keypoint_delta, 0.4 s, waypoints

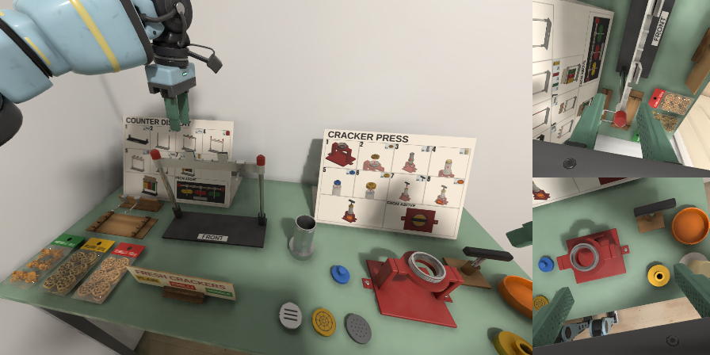R 409 220 152, 5 95 30, 99 0 -17, 110. L -206 159 446, -14 99 3, -11 1 -99, 36. Base. Camera 492, 0 59 81, 100 0 0

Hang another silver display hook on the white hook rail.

R500500500 L366555527476497507478495507 B500500500
